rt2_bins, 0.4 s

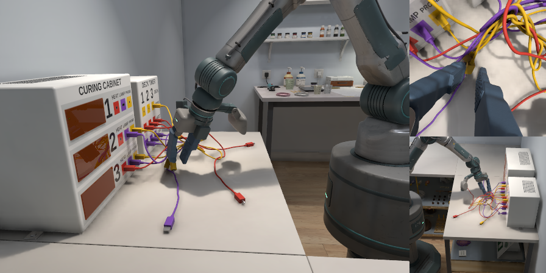R 541 339 45, 46 -5 -89, -49 -85 -21, 23. Base. Camera 164 904 314, 45 -84 -30, -88 -47 -3

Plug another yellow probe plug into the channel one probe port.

0 134 129 125 131 109 140 190 128 128 128
